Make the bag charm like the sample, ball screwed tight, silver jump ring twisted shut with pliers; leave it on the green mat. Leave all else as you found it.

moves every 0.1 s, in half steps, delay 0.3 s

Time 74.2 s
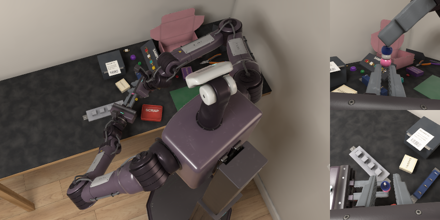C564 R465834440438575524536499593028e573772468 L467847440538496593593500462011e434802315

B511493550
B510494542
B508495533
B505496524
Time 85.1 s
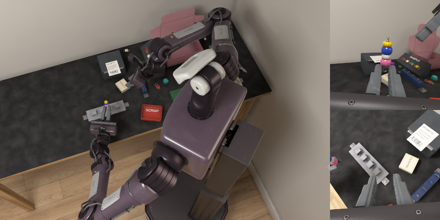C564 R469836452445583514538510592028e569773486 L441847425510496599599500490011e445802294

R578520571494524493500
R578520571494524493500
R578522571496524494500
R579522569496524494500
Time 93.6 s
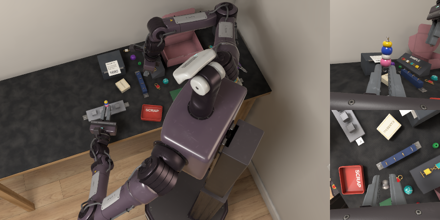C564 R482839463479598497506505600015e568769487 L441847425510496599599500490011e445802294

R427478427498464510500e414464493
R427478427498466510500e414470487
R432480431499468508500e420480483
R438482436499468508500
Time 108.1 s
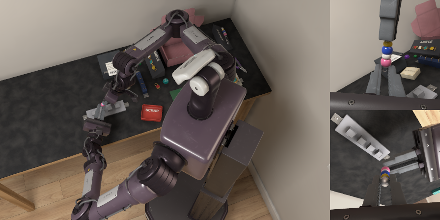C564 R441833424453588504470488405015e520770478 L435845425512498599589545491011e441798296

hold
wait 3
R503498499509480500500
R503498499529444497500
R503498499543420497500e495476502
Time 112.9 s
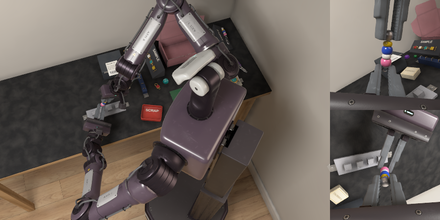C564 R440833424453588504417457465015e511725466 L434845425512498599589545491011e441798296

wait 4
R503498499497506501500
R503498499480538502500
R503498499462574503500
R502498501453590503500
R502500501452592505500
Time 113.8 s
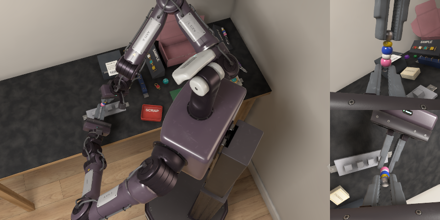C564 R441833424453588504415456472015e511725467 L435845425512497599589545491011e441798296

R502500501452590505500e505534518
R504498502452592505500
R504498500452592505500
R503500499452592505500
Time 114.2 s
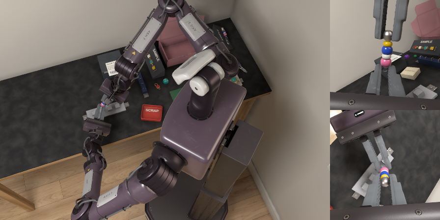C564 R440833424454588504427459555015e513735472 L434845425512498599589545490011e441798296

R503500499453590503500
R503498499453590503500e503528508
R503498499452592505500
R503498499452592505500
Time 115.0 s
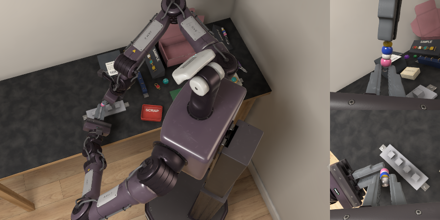C564 R440833424453588504545519587015e516747477 L435845425512498599589545490011e441798296

R503498499450592505500e507530505
R503500499450592505500
R503500499452592505500
R503500499453592503500e499524497
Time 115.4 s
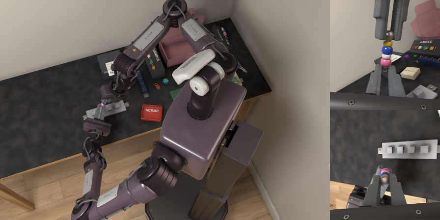C564 R440833424453588504588546516015e517756479 L435845425512497599589545490011e441798297

R501498498453590503500
R501498498452590505500
R503498499452592505500
R503498499452592505500e503522499
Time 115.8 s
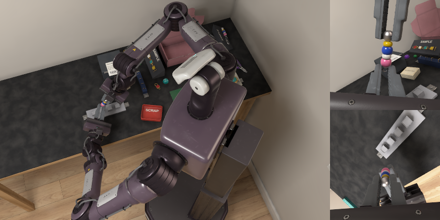C564 R441833424454589504570540441015e518762479 L434845425512497599589545491011e441798297

R503498499452592505500
R503498499455584504500
R501500498471552503500
hold
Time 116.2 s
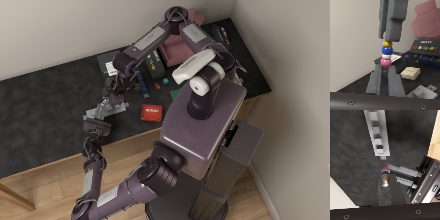C564 R441833424453588504518515403015e519766479 L435845425512497599589545491011e441798297

hold
R503498499
R503498499500500500510
hold
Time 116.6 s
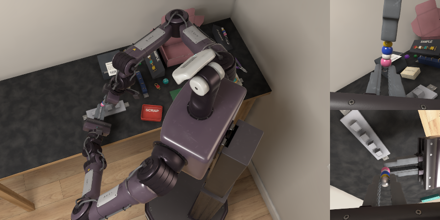C564 R441833424454588504487497401015e519769478 L434845425512498599589545491011e441798297

hold
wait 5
R503498499504494502500
R502498501520460500500
R502498501538426497500e496476500
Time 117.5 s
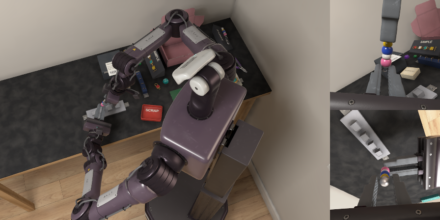C564 R440833424454589504487497401025e519769478 L435845425512498599589545490011e441798297

R503498499547412497500
R503498499550408495500
R504500500550408495500
R503498499547408497500e496468500
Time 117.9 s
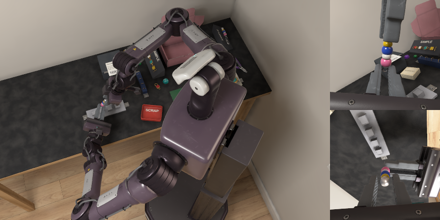C564 R440833424453588504525517405025e519765479 L435845425512498599589545490011e441798297

R503498499547408497500
R503498499547410497500
R503498499549410497500
R503498499550408495500
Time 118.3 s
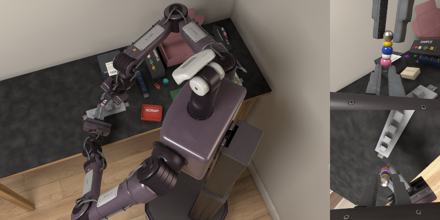C564 R440834424453588504574541446025e518761479 L435845425512498599589545491011e441798297

R503498499548408495500e491470496
R502498501547408497500
R502498501547408497500
R504500500549410497500e491468492
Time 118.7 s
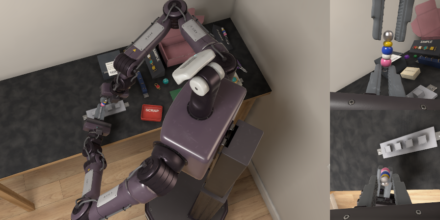C564 R440834424454588504584543533025e517753478 L435845425512498599589545491011e441798296

R503498499549410497500
R503498499548408495500
R502498501548408495500
R502498501547408497500
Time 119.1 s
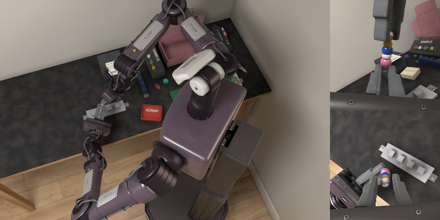C564 R441834424453588504539517590025e515746477 L435845425512498599589545490011e441798297

R503498499547408497500e494468489
R503498499549408497500
R503498499549408497500
R503498499548410495500
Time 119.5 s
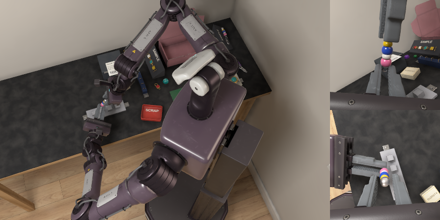C564 R440833424453588504479485596025e515742475 L435845425512498599589545491011e441798297

R503498499548410495500e491464481
R503500499547408497500
R503498499547408497500
R504498502545414496500
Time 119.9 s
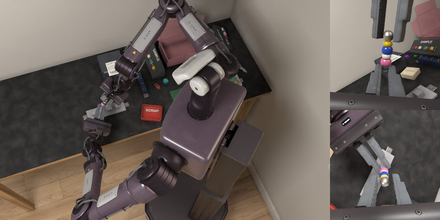C564 R440833424453588504420456540025e512732471 L435845425512498599589545491011e441798297

R504498502529448497500
R503498499509482500500
hold
hold
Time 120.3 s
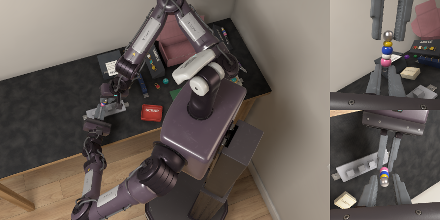C564 R440833424453588504416457468025e511726467 L435845425512498599589545491011e441798297

R502498501500502500495
hold
hold
hold
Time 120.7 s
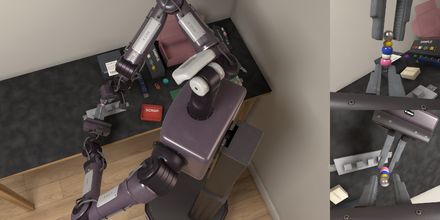C564 R440833424453588504417458465025e511726467 L435845425512498599589545491011e441798297

hold
R504500500500500500495
hold
R503500499499500502495
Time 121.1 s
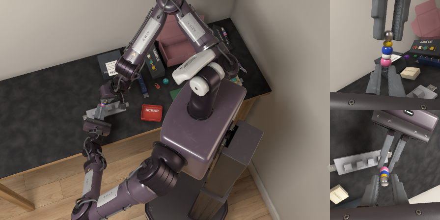C564 R440833424454588504416458465020e511726467 L435845425512498599589545491011e441798297

hold
R502498501500500500500
hold
hold
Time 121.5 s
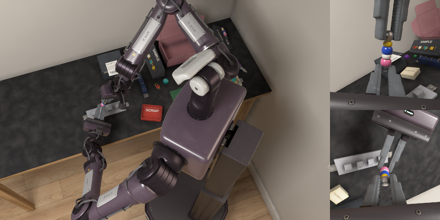C564 R440833424453588504417457465015e511726467 L435845425512498599589545490011e441798296

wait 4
R503500499497506501500
R503500499480538502500e499510506
R503498499462572503500
R502498501455586504500
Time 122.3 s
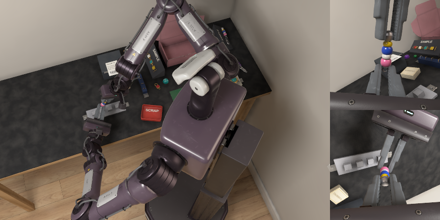C564 R440833424453588504416457467015e511726467 L434845425512498599589545491011e441798297

R502500501455586504500
R502500501454588506500
R503498499454588506500
R503498499453588503500e505532513
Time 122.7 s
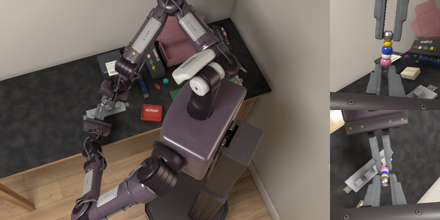C564 R440833424454589504417455534015e513733471 L434845425512498599589545491011e441798297

R503500499453588503500
R503500499455588504500
R503500499455588504500
R503498499454588506500e507528509
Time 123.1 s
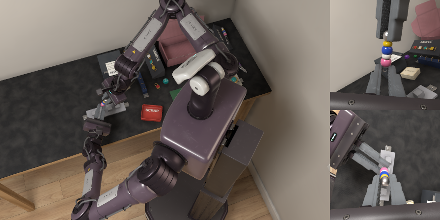C564 R440833424454589504456473586015e514738474 L435845425512498599589545491011e441798297

R503498499452588505500
R503498499453588503500
R503500499453588503500
R501500498455588504500e501528503
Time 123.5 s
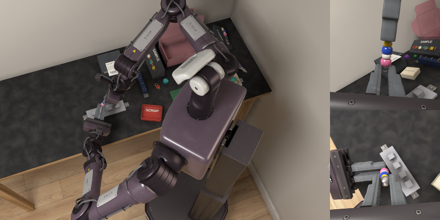C564 R440833424453588504530512595015e516747477 L435845425512498599589545490011e441798297

R503500499455588504500
R503498499452588505500
R503500499452588505500e506526501
R503498499453588503500
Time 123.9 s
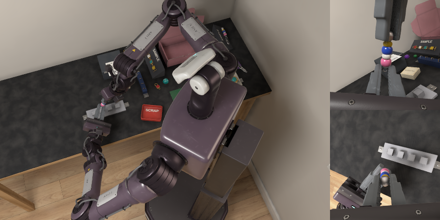C564 R440833424453588504580540546015e517753478 L434845425512498599589545490011e441797297

R501498498455588504500
R501498498455588504500
R503500499453588503500
R503500499453588503500e504524500
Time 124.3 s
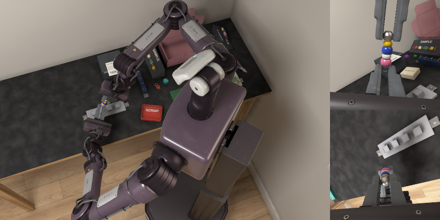C564 R440833424453588504586546480015e518758479 L435845425512497599589545491011e441798296

R503500499455588504500
R503498499454588506500
R503500499452588505500e505520498
R503500499453588503500
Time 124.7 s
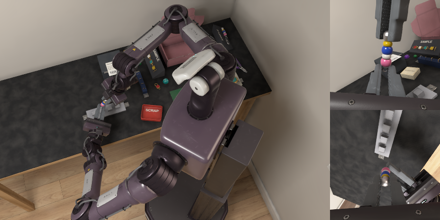C564 R440833424454589504549529418015e519764479 L435845425512498599589545490011e441798296

R503498499457582503500
R503498499473550501500
R503498499490516502500
hold
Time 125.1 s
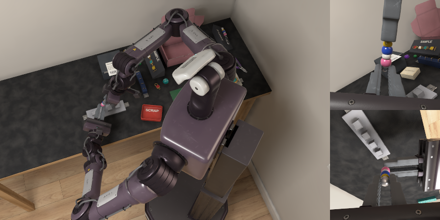C564 R440834424453588504476492403015e519770478 L435845425512498599589545490011e441798297

R503500499500500500500
hold
hold
R503498499500500500510
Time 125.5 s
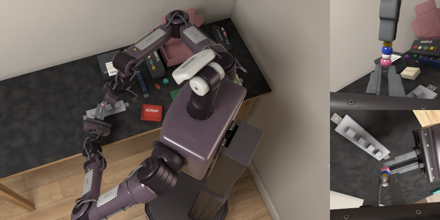C564 R440834424453588504469488406015e520771478 L435845425512498599589545490011e441798297

hold
hold
hold
hold
hold
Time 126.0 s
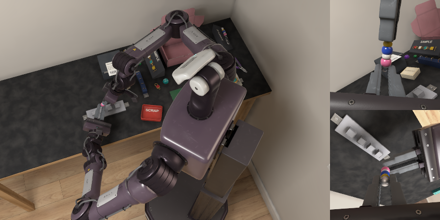C564 R440834424453588504469488406017e520771478 L435845425512498599589545490011e441798297

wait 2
R503498499503494499500
R503498499520462498500
R503500499538428497500
R503498499545414498500e498478504
R502498501545412496500
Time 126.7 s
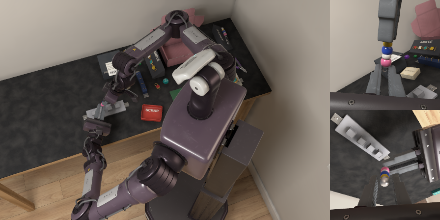C564 R440833424454589504475491404025e519770478 L435845425512498599589545491011e441798297

R502498501545412496500
R503498499547412497500e495474502
R503498499547412497500
R503498499547412497500
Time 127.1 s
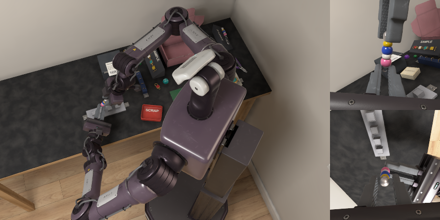C564 R440834424454589504539524411025e519765479 L435845425512498599589545491011e441798297

R503498499545412496500e496476500
R503498499545412496500
R502498501547412497500e492470499
R503498499547412497500
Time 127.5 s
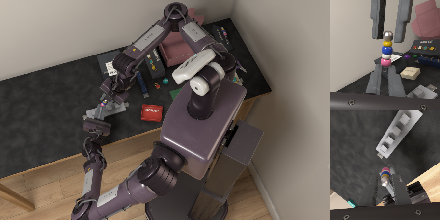C564 R440834424453588504583545468025e518759479 L435845425512498599589545491011e441798297

R503498499545412496500
R503498499545412496500
R503498499547410497500e493472495
R504500502547410497500
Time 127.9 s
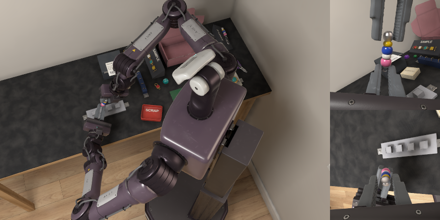C564 R440834424453588504584542534025e517754478 L435845425512498599589545491011e441798297

R502498501545412498500
R503500499545412496500e495470491
R503498499547412497500
R503498499547412497500
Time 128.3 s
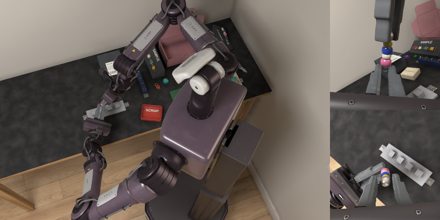C564 R440833424453588504540517590025e516748477 L435845425512497599589545490011e441797297

R503498499545412496500e492468488
R504498502545412496500
R503498499547412497500
R503500499547412497500
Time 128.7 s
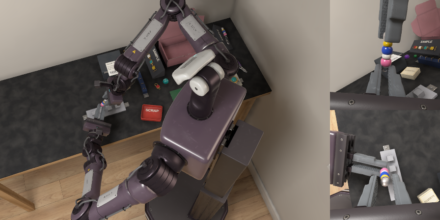C564 R440834424453588504474482595025e514742475 L434845425512498599589545491011e441798296

R503498499545412496500e493466482
R503498499545412496500
R502498501547412497500
R504498502543418497500
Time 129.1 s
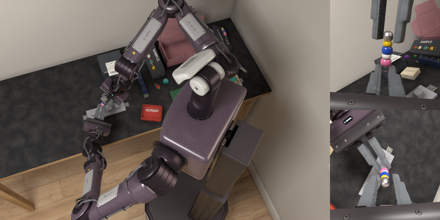C564 R440834424453588504419455537025e512732471 L435845425512498599589545491011e441798297

R504498500525450498500
R503498499509482500500
hold
hold
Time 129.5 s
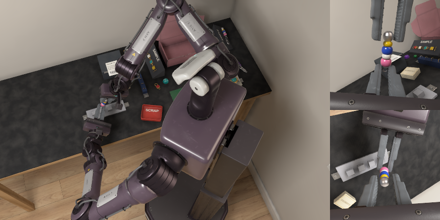C564 R440834424453588504414456473025e511727468 L435845425512498599589545491011e441798297

R502498501500502500495
hold
hold
hold
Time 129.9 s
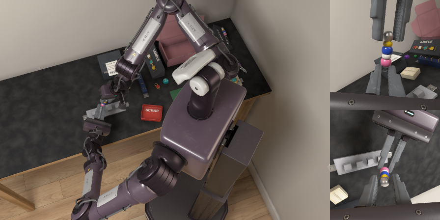C564 R440834424453588504417458465025e511726467 L435845425512498599589545491011e441798297

R503500499500500500495
hold
R503498499500500500495
hold
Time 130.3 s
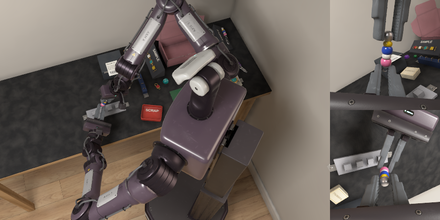C564 R440834424454588504416458465016e511726467 L434845425512498599589545491011e441798297

hold
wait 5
R502498501496506500500
R502498501480538502500
R504500502463572506500
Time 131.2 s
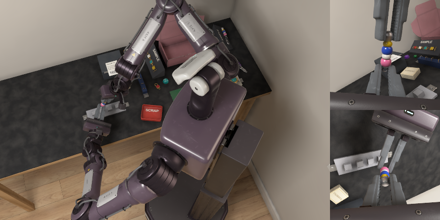C564 R440833424454589504416458465015e511726467 L435845425512497599589545491011e441798296

R503500499456586507500e506532520
R503500499453588503500
R503498499453588503500
R503498499454588506500
